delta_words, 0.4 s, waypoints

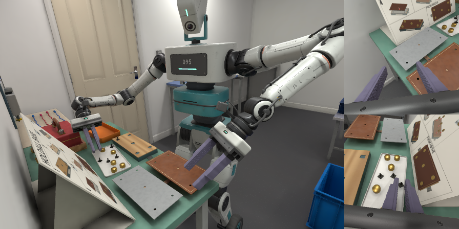R -364 404 726, 44 64 -63, -82 0 -57, 16. L 37 353 447, -73 67 -16, -21 0 98, 76. Base. Camera 1281, -2 34 94, 100 7 0

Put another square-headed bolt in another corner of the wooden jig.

R right 11 down 29 near 20 tipaway 0 L right 0 B500500500
